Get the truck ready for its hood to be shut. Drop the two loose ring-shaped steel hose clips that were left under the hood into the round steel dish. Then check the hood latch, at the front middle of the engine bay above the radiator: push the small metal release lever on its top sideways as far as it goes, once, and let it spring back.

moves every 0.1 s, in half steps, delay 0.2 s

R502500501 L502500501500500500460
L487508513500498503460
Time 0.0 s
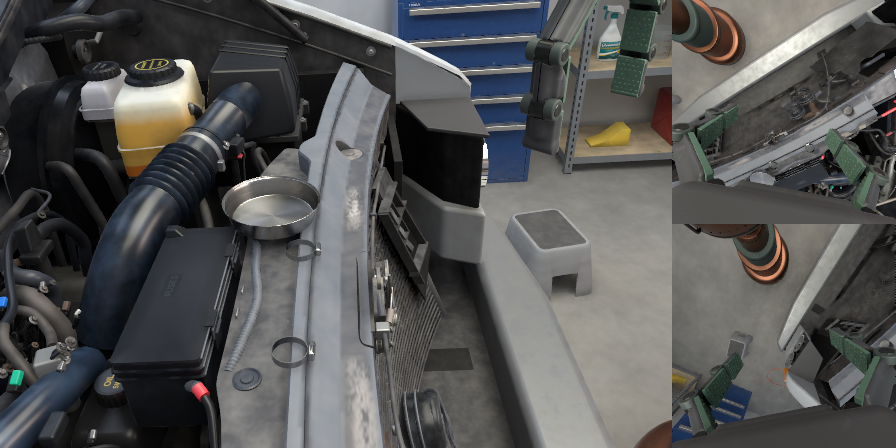C532 R626537541500600500429500430138e712478564 L550550366500600500429500430138e596497442

L464520533505494507460
L436536554507492511460
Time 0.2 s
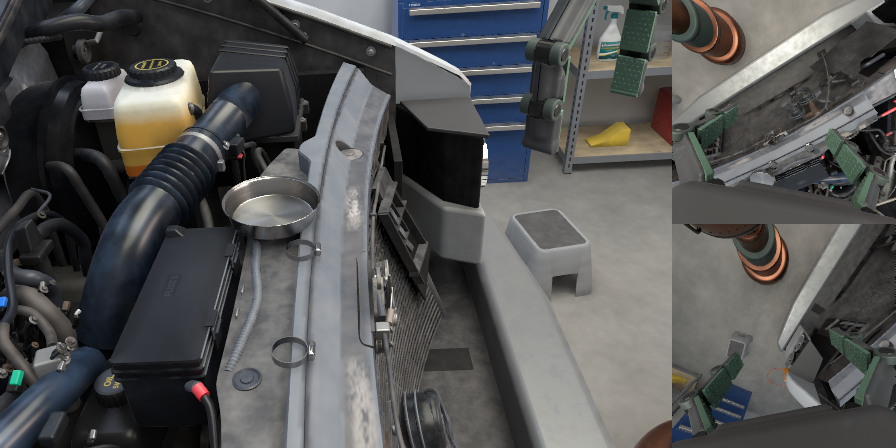C532 R626538541500600500429500430138e712478564 L549551367499600500429499429131e596497442

L417546572509490515460
L406554579509488517460
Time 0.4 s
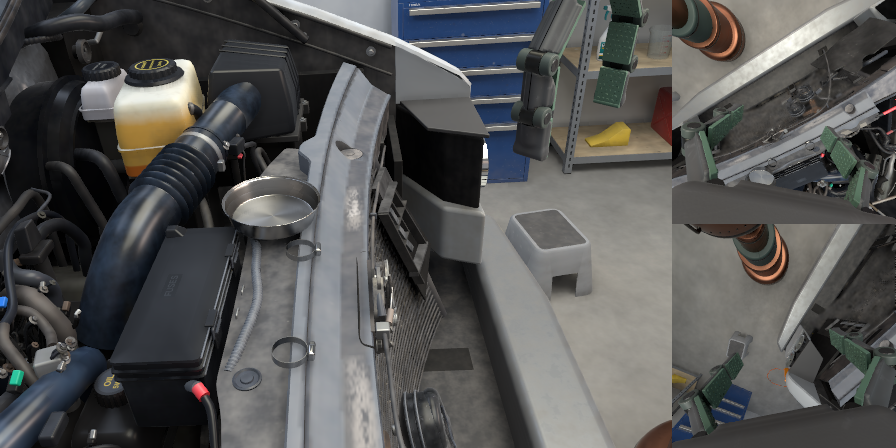C532 R626538542500600500429500430138e712478564 L545553370497600502431499428119e595498443

L403556583511486519460
L403558583512486520460
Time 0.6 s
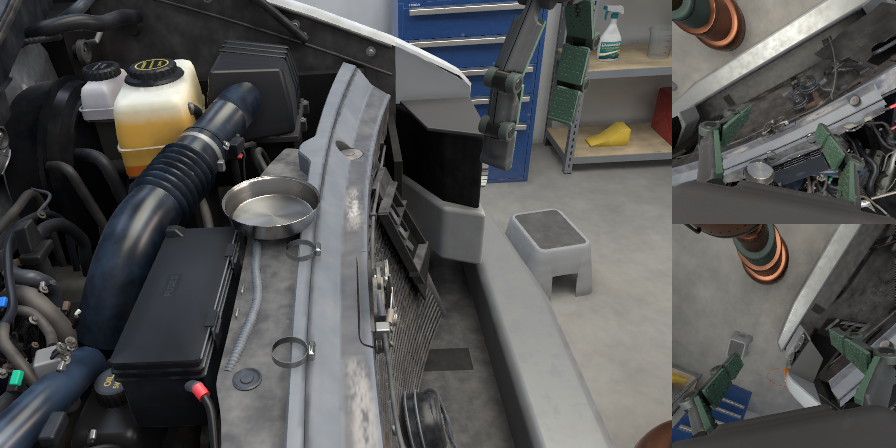C532 R625538542500600500429500430138e712478564 L537558376493600504433498426101e594501446

L404558582512486520466
L404560582512486520500
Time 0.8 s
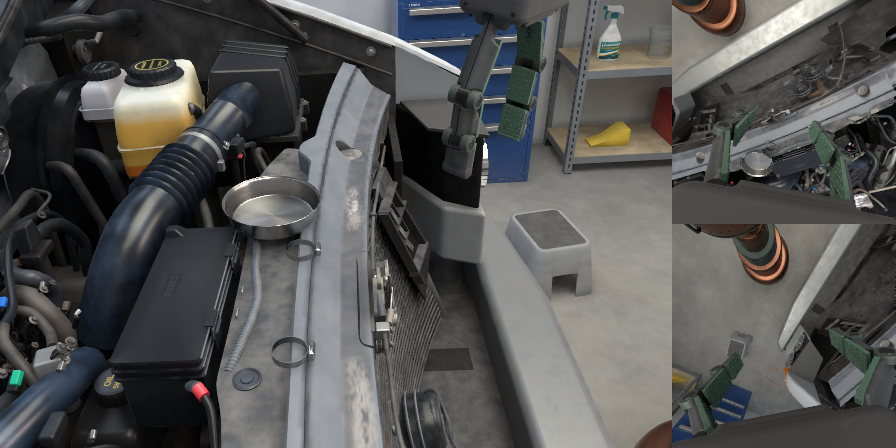C532 R626538542500600500429500430138e712478564 L529563383487599507436497423082e593503448

L405562580511486519500
L404564582511486519500
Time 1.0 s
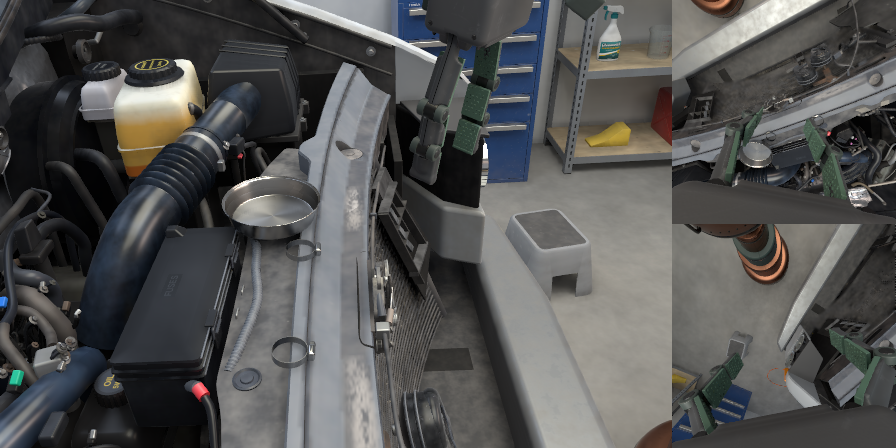C532 R626538542500600500429500430138e712478564 L520568390482598509440496420064e593506450

L406566579509486520500
L408568577511486522500
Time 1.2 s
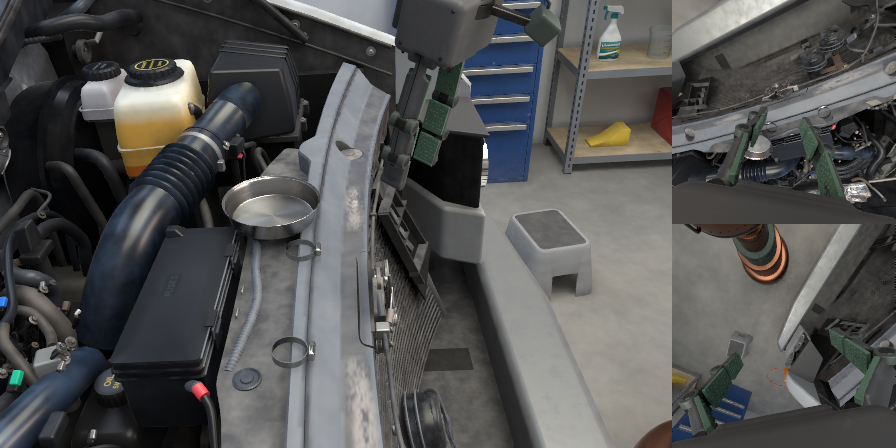C532 R626538542500600500429500430138e712478564 L512573397477597511443496418058e592510452

L408572577511486522500
L411576573511486519500
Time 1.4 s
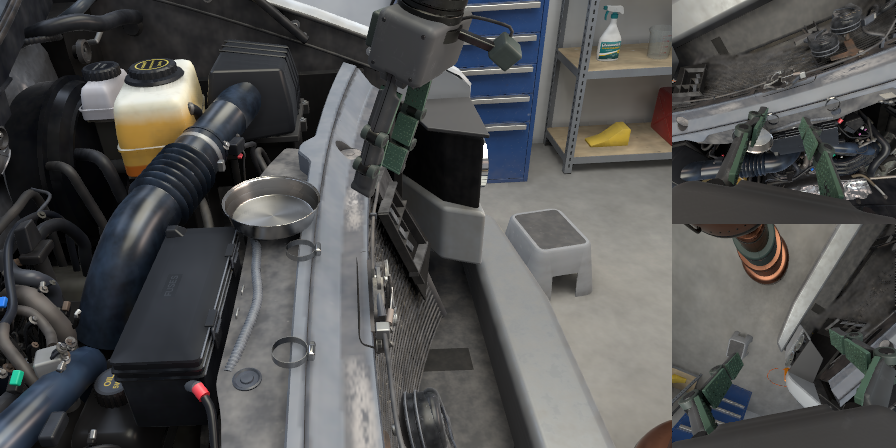C532 R626538542500600500429500430138e712478564 L502580405469594514448495415057e591514454

L414580569511488519500
L425578558508490516500
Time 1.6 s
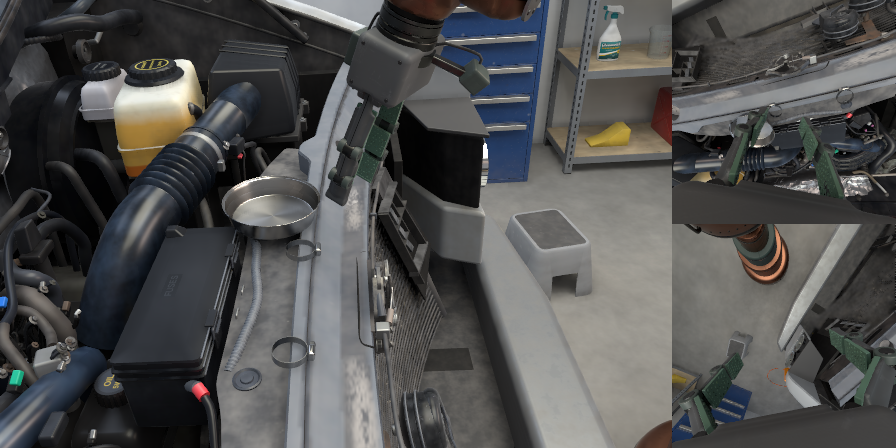C532 R626538542500600500429500430138e712478564 L497585410465593515450495413057e590518456

L441572545506492512500
L459558529
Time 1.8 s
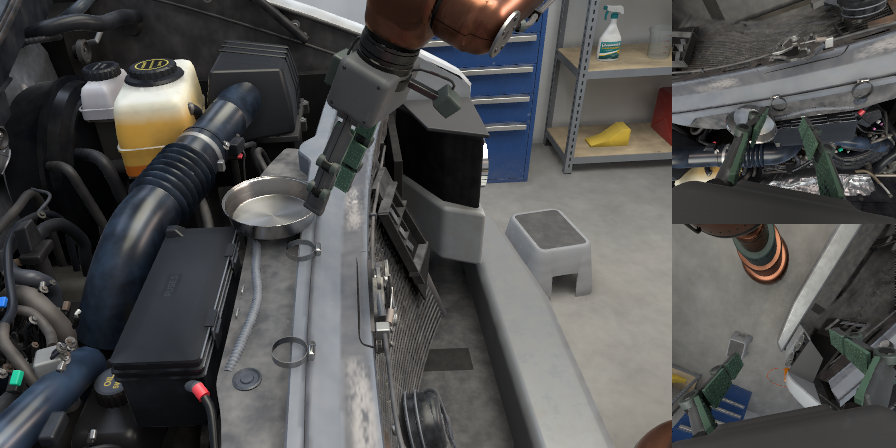C532 R625538542500600500429500430138e712478564 L488594416460590516454496411057e589523456

L476542517
L487526507
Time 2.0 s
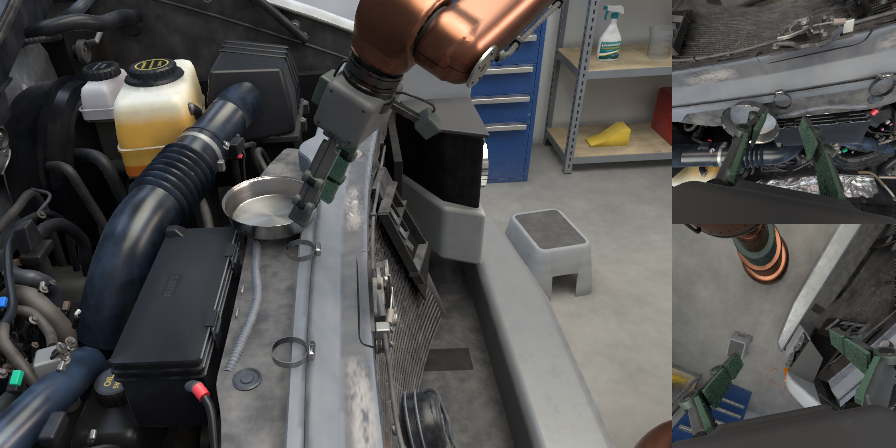C532 R625538542500600500429500430138e712478564 L486598418459590517455496411058e588527456

L496514502
L499506502
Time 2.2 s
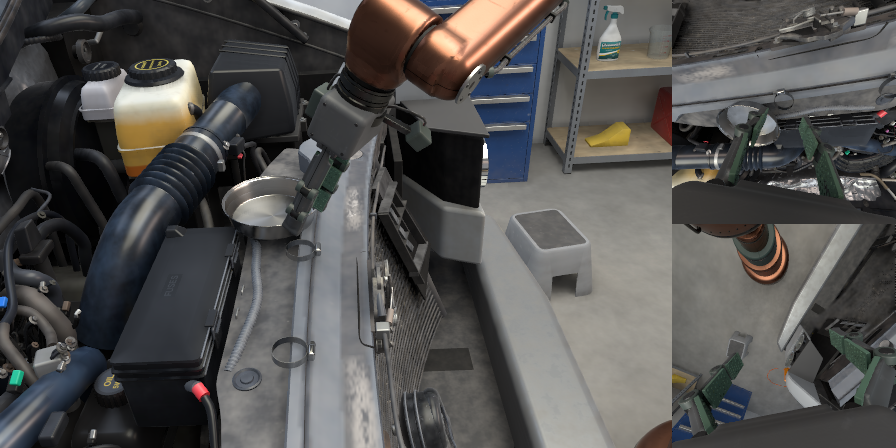C532 R625538542500600500429500430138e712478564 L484601419458589517455496411058e587530456

hold
hold
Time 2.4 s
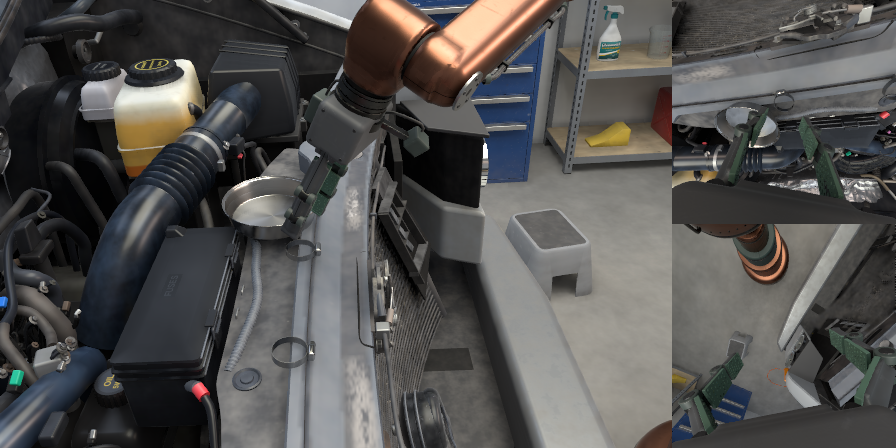C532 R626538542500600500429500430138e712478564 L484602419458589517455495411058e587530455

hold
hold
hold
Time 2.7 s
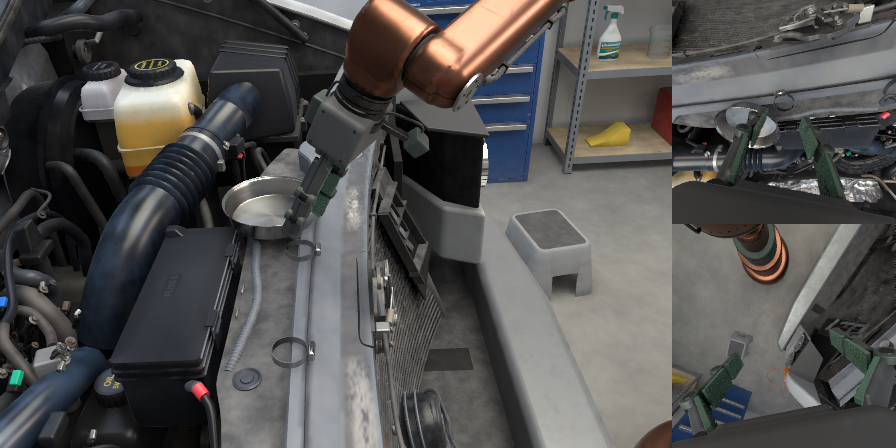C532 R626538542500600500429500430138e712478564 L484602419458589517455495411057e587530456

hold
L503496500
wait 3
L500502500
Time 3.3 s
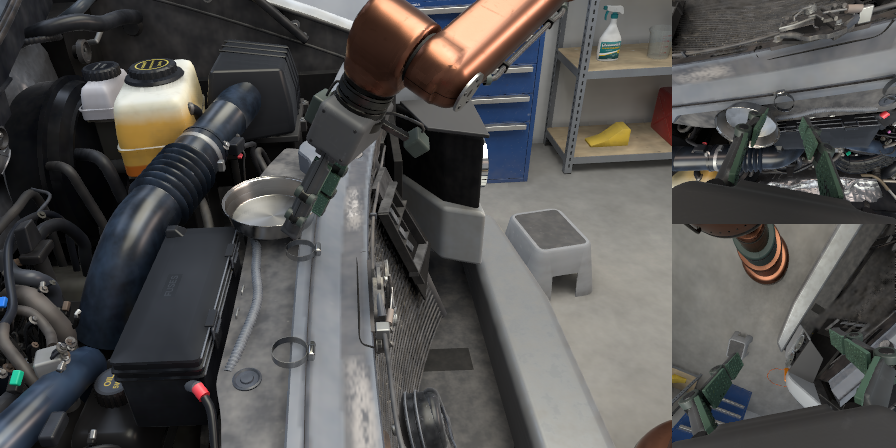C532 R626538542500600500429500430138e712478564 L484601419458589517455495411057e587530456

L498514503
L496530505
L495542506
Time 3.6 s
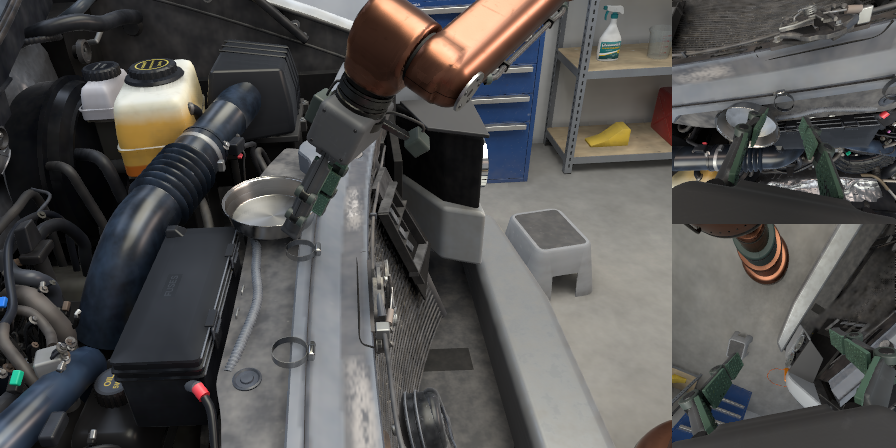C532 R626538542500600500429500430138e712478564 L484602419458589517455495411057e587530456

L494548508
L492544507
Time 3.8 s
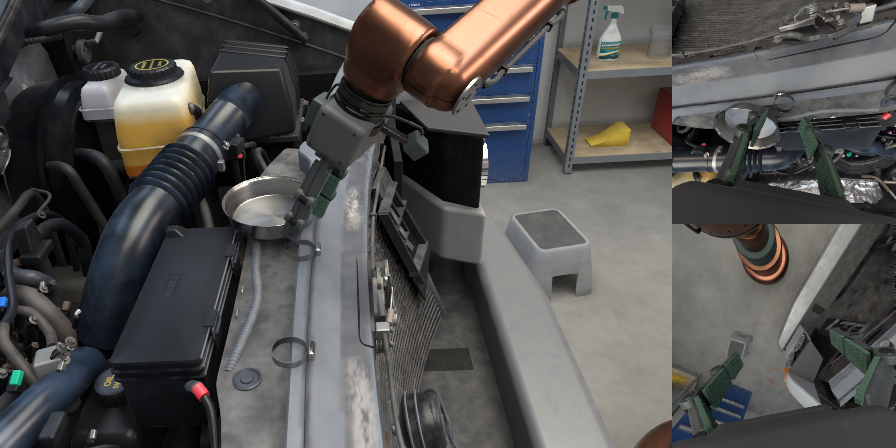C532 R626538542500600500429500430138e712478564 L483605420458589516455495411057e587532455

L493538505
L495528503
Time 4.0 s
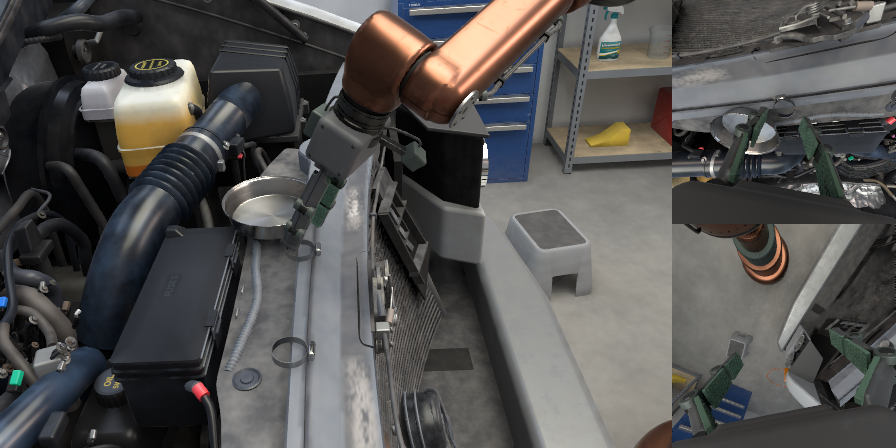C532 R625538542500600500429500430138e712478564 L483609420458589517455495411057e587535455

L498518503
hold
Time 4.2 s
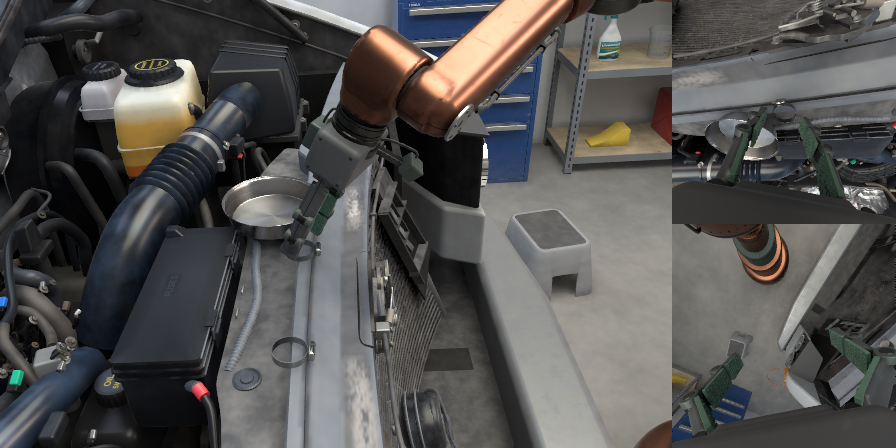C532 R625538542500600500429500430138e712478564 L482612421458589517455495411057e586537454

hold
hold
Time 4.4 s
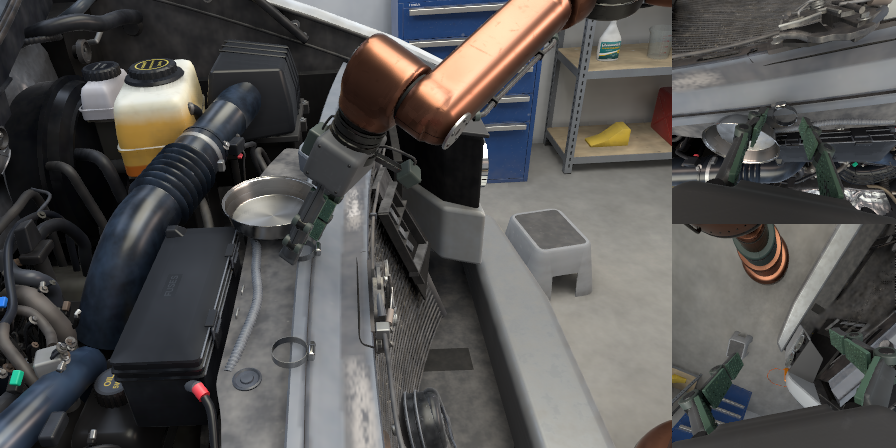C532 R625538542500600500429500430138e712478564 L482614421458589517455495411058e586538454

L500500500500502500479
hold
hold
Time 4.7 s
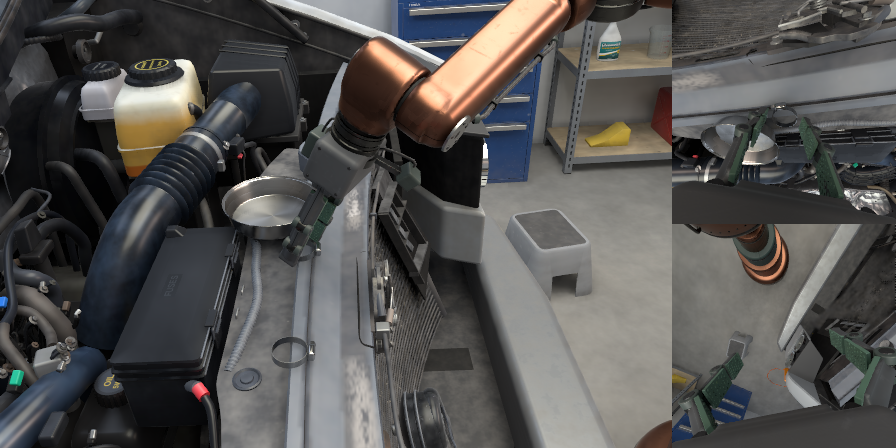C532 R626538542500600500429500430138e712478564 L482614421458589517455495411058e586538454

hold
hold
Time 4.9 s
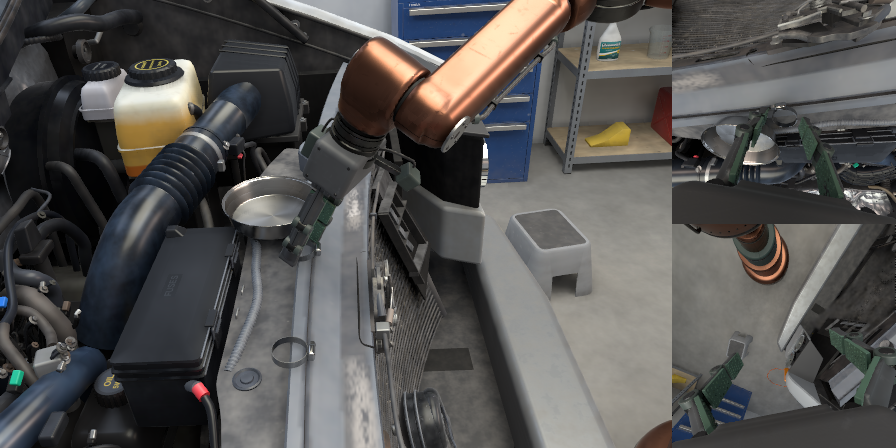C532 R626538542500600500429500430138e712478564 L482614421458589517455495411050e586538454

hold
hold
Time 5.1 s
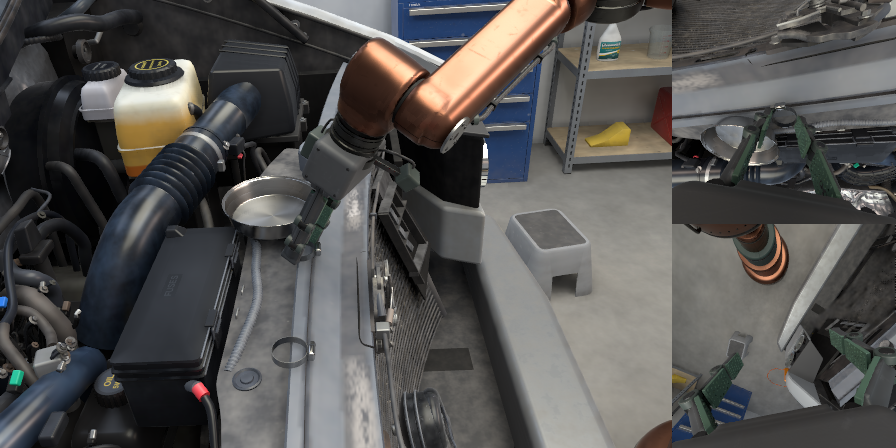C532 R625538542500600500429500430138e712478564 L482614421458589517454495411041e586538454

L503498500500498500494
hold
hold
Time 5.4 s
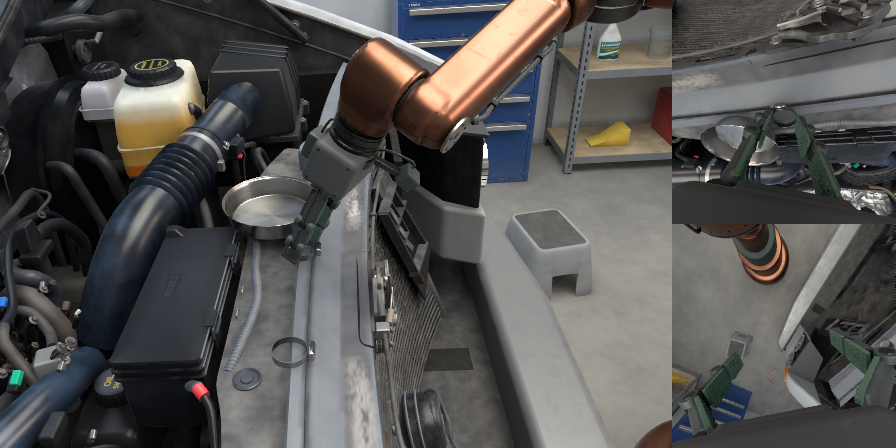C532 R625538542500600500429500430138e712478564 L482614421458589517455495411041e586538454

hold
hold
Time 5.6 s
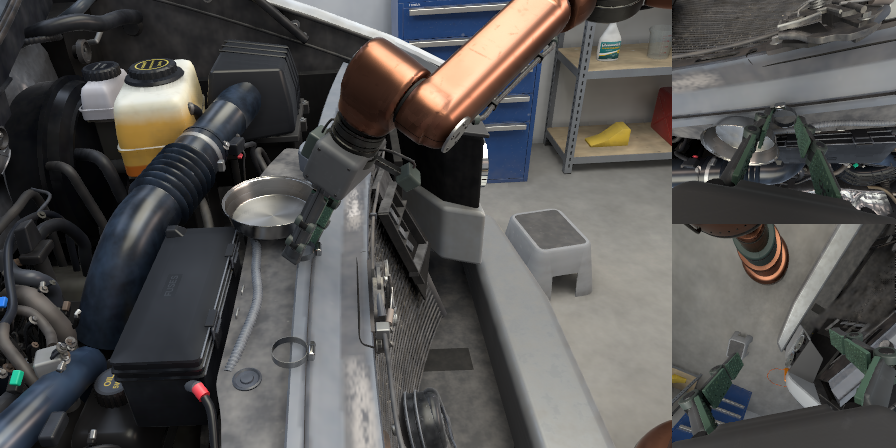C532 R626538542500600500429500430138e712478564 L482614421458589517455495411041e586538454

hold
L504472501
L507442501500500503500
L504406511503494505500
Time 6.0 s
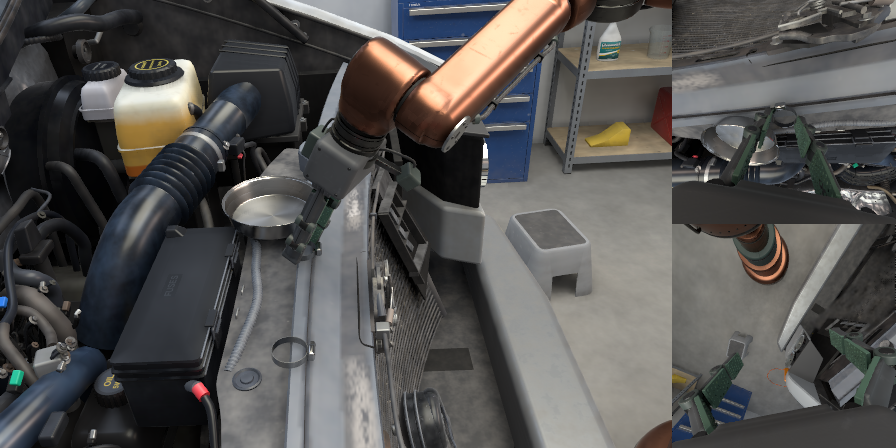C532 R625538542500600500429500430138e712478564 L482614421458589517455495411041e586537454

L496388525505486507500
L474388548508478509500
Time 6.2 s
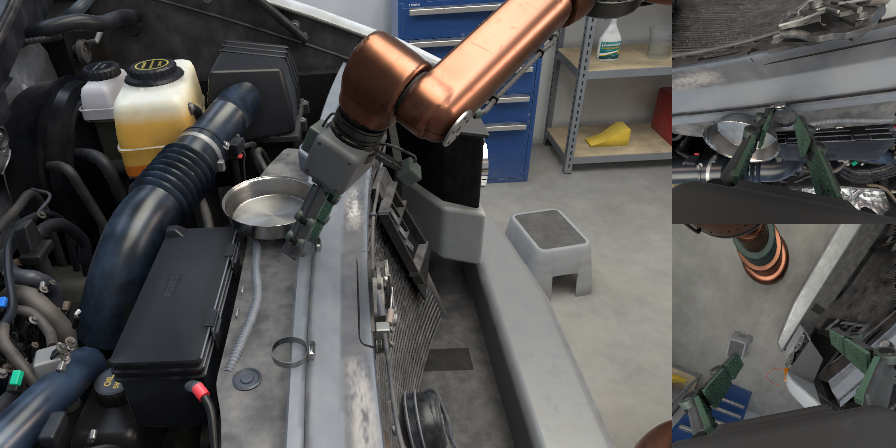C532 R625538541500600500429500430138e712478564 L482606421456588517456495410041e587533456

L453404568507476511500
L431438586507474513500
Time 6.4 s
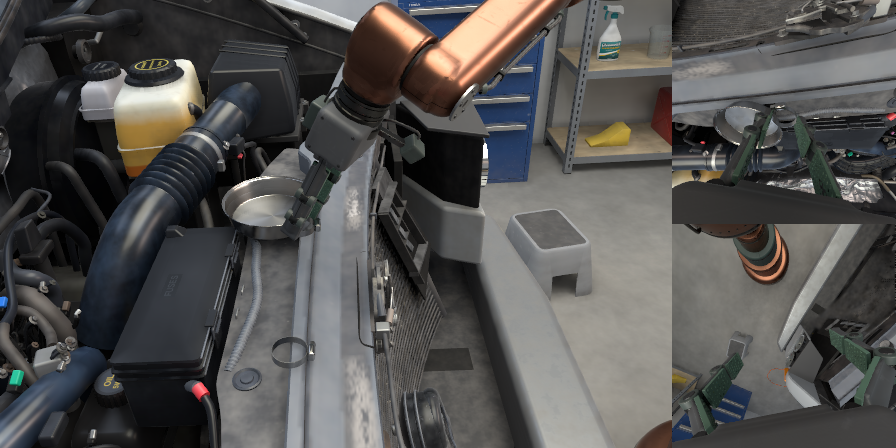C532 R626537541500600500429500430138e712478564 L481596424453587516461496408041e589528459

L419470594507474513500
L422508591509476515500
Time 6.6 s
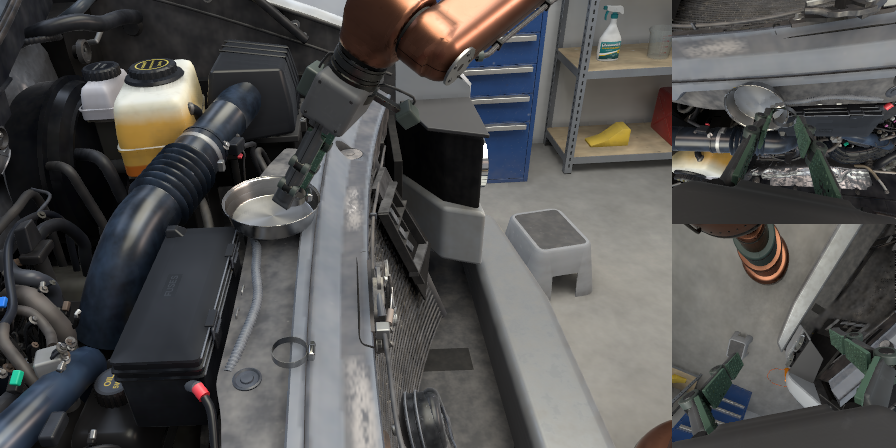C532 R626538542500600500429500430138e712478564 L478591429451586515466497406041e590526461

L433534577508478512500
L454548551507486511500
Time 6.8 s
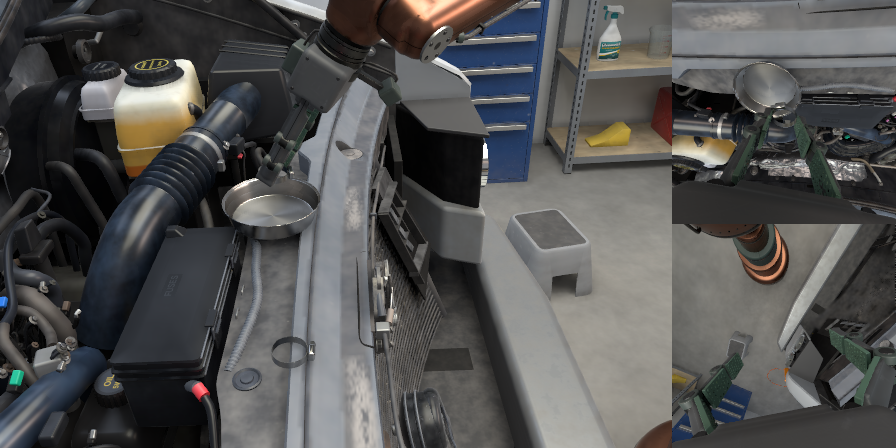C532 R626538542500600500429500430138e712478564 L471589437447584512474497403041e589529461

L473544527
L488532511
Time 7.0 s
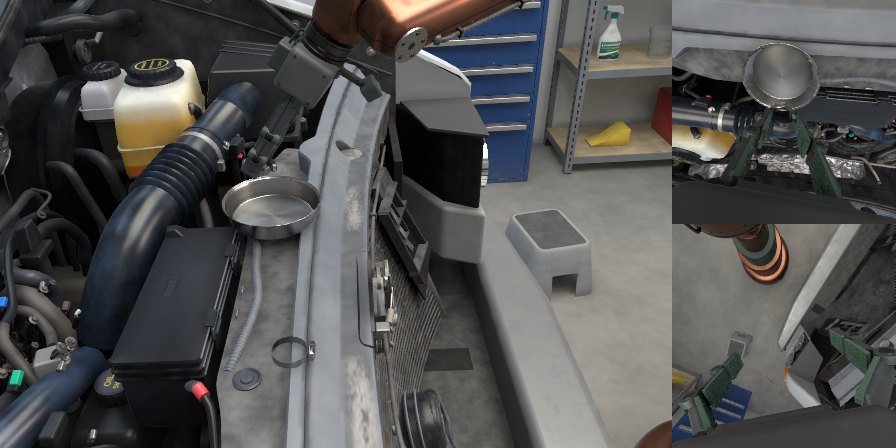C532 R625538542500600500429500430138e712478564 L465592443443582511480499402041e588534461

L498518503
L502508501500500500500
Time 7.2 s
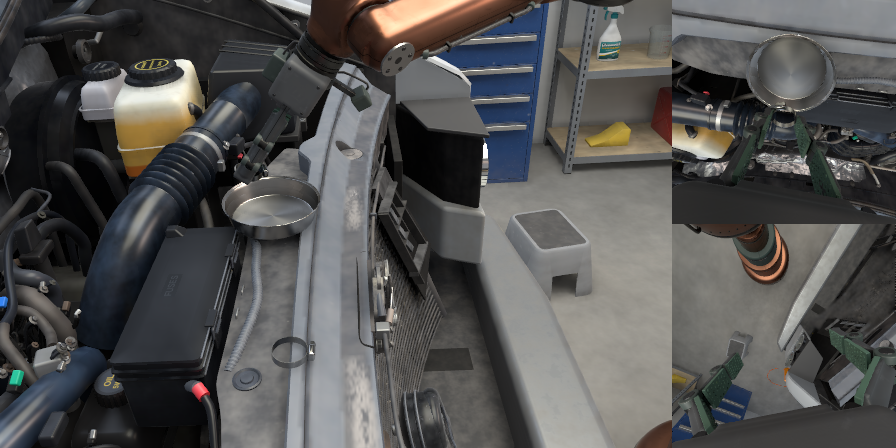C532 R625538542500600500429500430138e712478564 L463596445442581510482500402041e588536461

hold
hold
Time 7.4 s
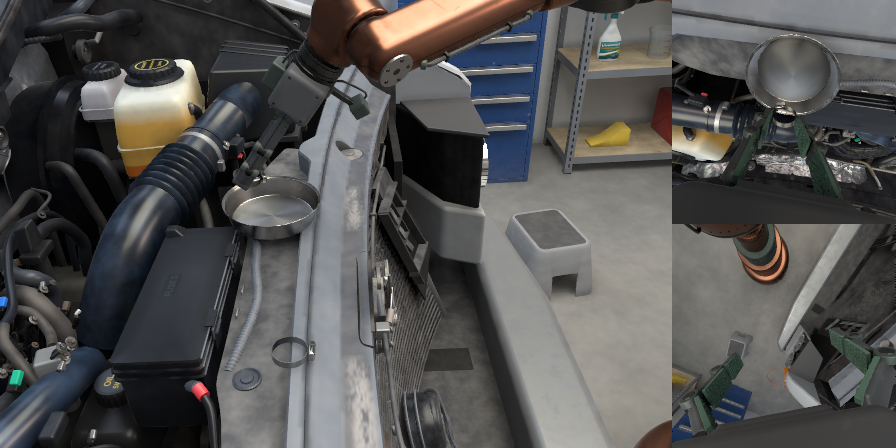C532 R626538542500600500429500430138e712478564 L462597446441580511482500402041e588537461

hold
hold
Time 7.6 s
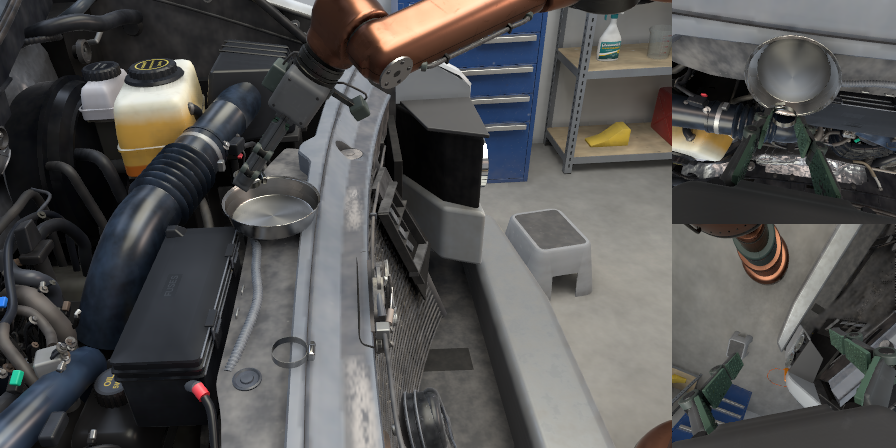C532 R626538542500600500429500430138e712478564 L463598446442580511482500402041e588537461

L500518503
L499536504501498498500
L499552504
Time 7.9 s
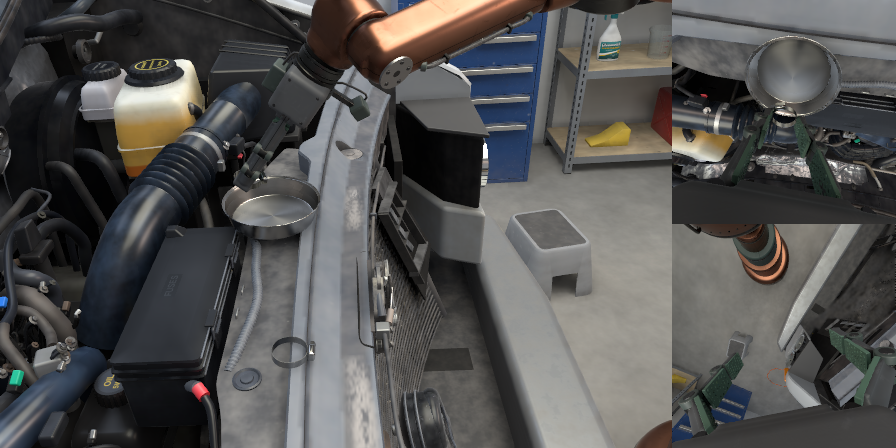C532 R626538542500600500429500430138e712478564 L463598446442581511482500402041e588537461

L499552504
L500542503
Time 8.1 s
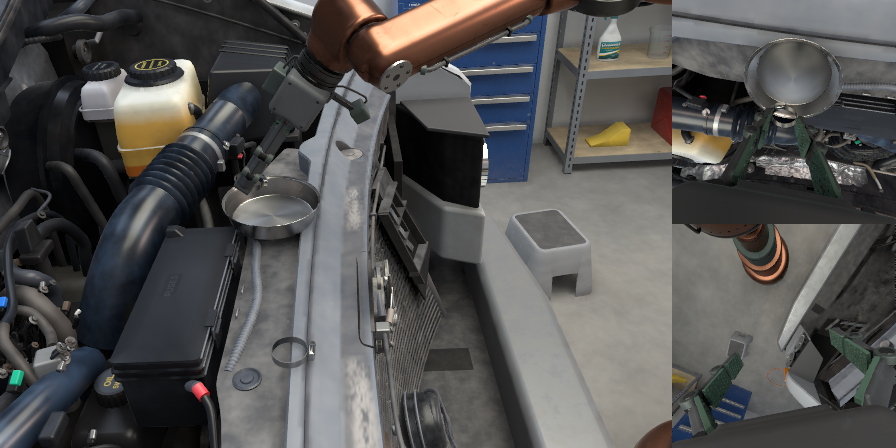C532 R626538542500600500429500430138e712478564 L462602446442581510483500402041e588540460

L502530501500500500513
hold
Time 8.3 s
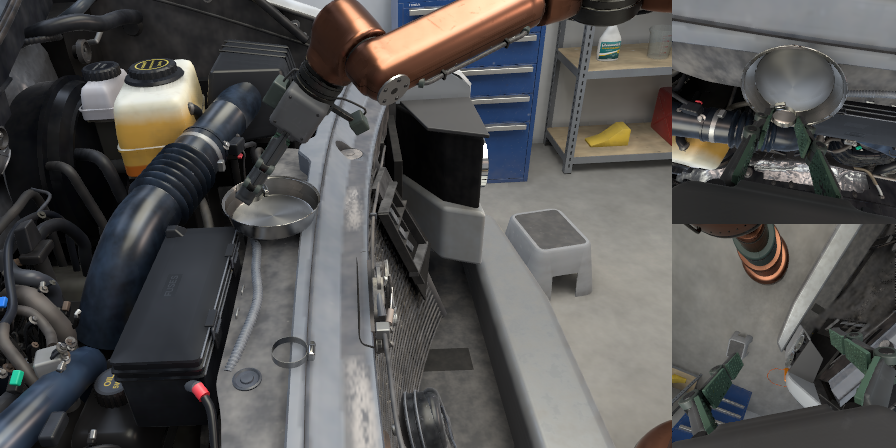C532 R625538542500600500429500430138e712478564 L462607446442581510483500402041e587543460

hold
hold
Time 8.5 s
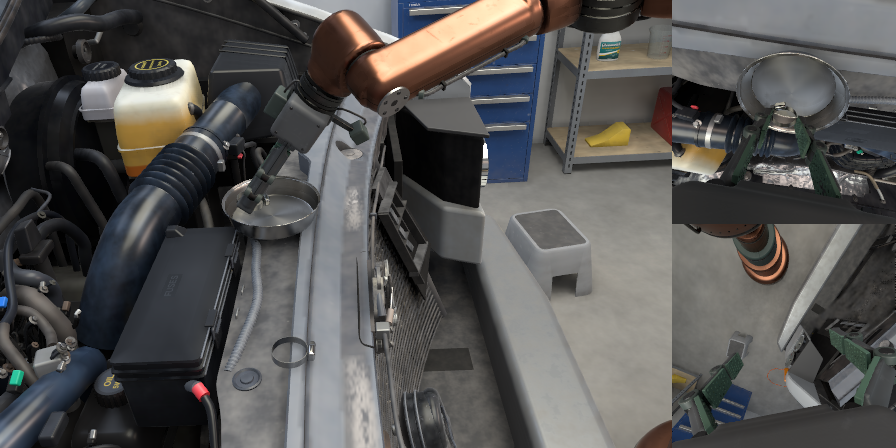C532 R625538542500600500429500430138e712478564 L462608447442581510483500402045e587544460

hold
hold
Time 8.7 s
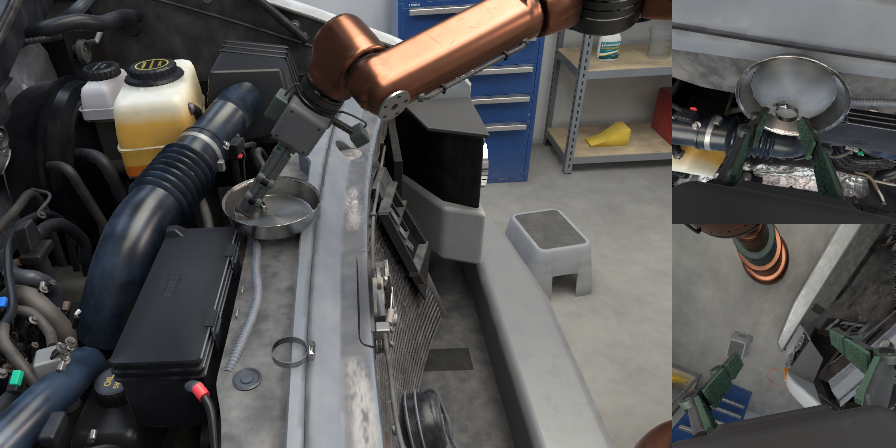C532 R626538542500600500429500430138e712478564 L462609447442581510483500402054e587544460

L513478480
L525458459500500500503
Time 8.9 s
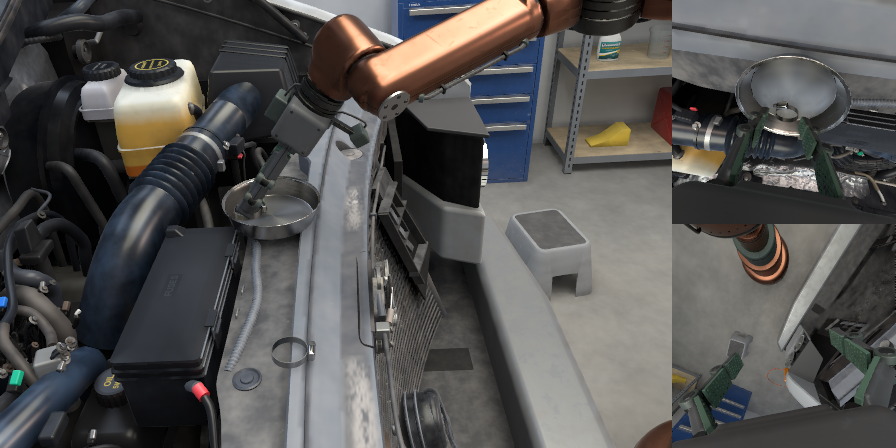C532 R625538542500600500429500430138e712478564 L462609447442581510483500402054e587544460

L536448426500496497500
L542452403499492494500
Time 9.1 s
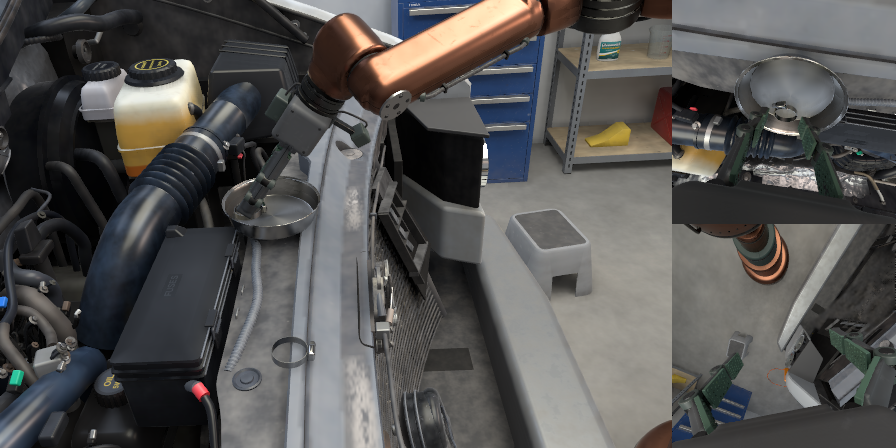C532 R625538542500600500429500430138e712478564 L464606444442581511483500402055e588541461

L541462384498488493500
L540474376499486492500
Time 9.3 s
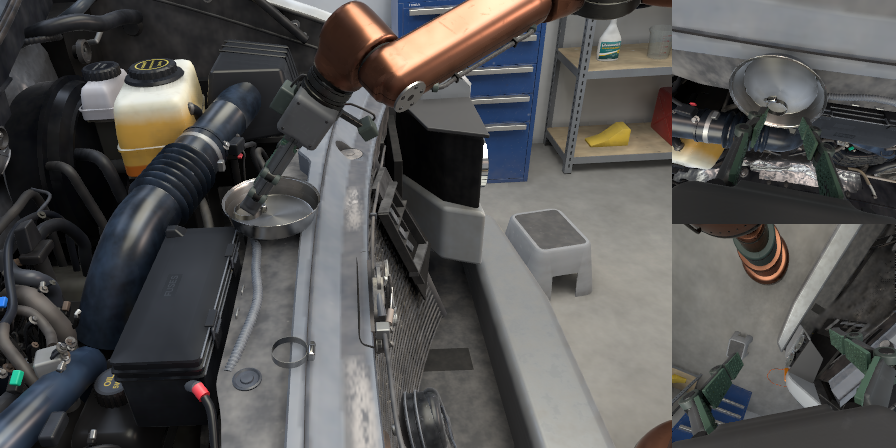C532 R626538542500600500429500430138e712478564 L467602437443582510484501401057e588537462

L539482375499486492500
L538486372499486492500
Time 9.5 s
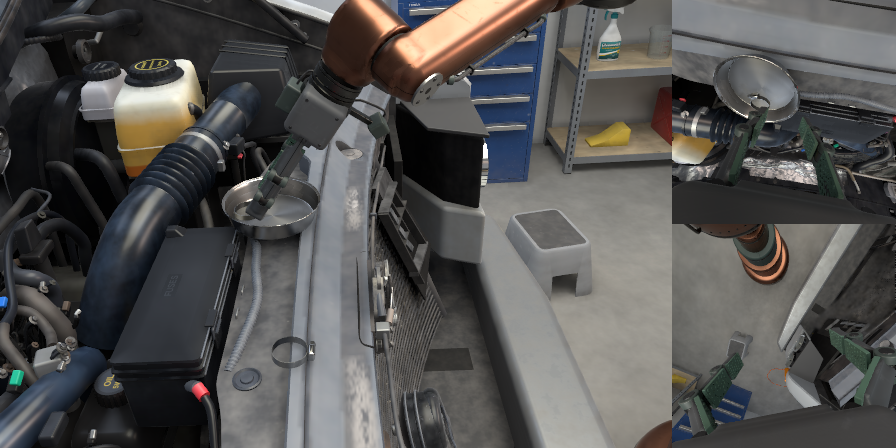C532 R626538542500600500429500430138e712478564 L470599427444583507488500401057e588534460

L537488373499486492500
L537494371499486489500
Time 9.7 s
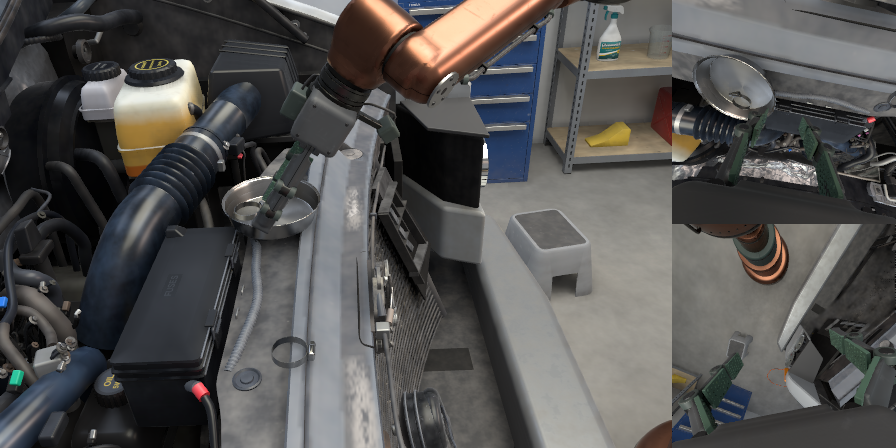C532 R625538542500600500429500430138e712478564 L473598416446584505492501400057e587532456

L535498369499486489500
L534502371499486492500
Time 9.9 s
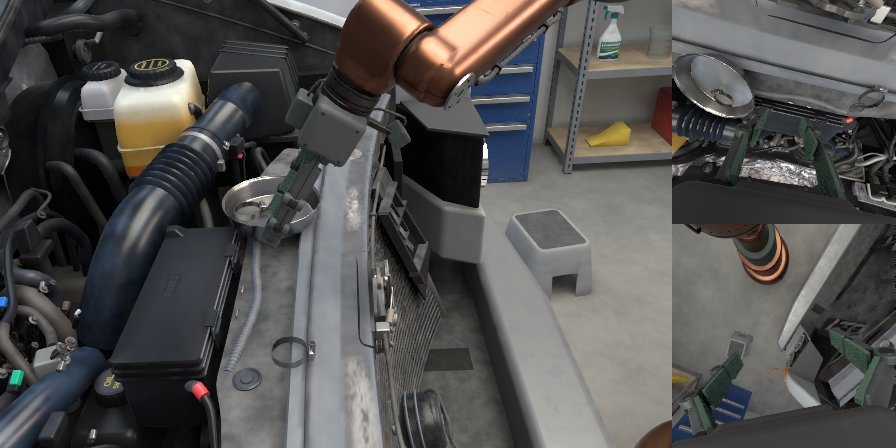C532 R626538542500600500429500430138e712478564 L477598405448585502496500400057e586532452

L533506373499486492500
L531508381499488492500
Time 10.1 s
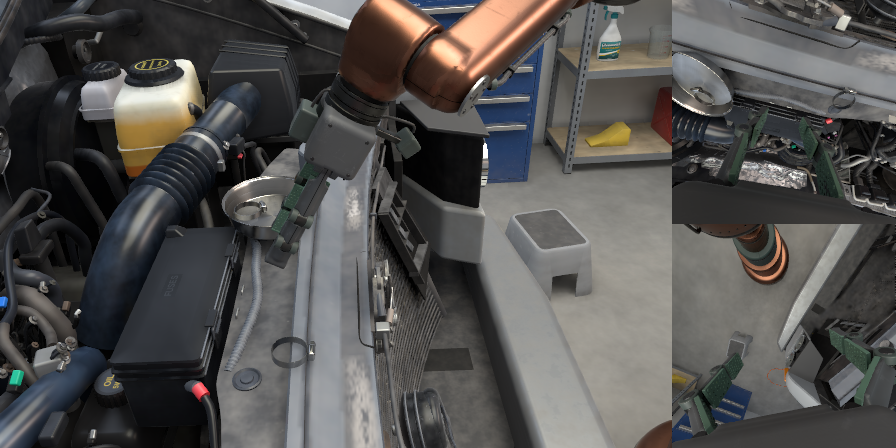C532 R625538542500600500429500430138e712478564 L479598394451587500500500400057e585532446

L524510399499490494500
L519512418
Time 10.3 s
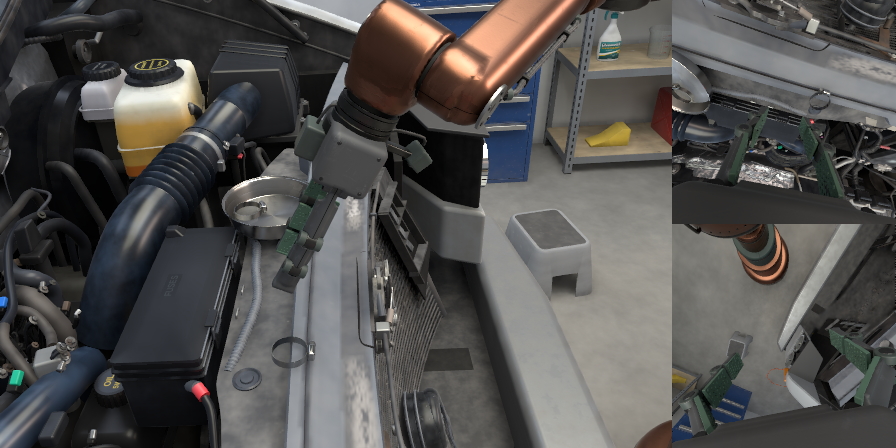C532 R626538542500600500429500430138e712478564 L482598384453588498504500400057e584532439

L511514448
L506512467
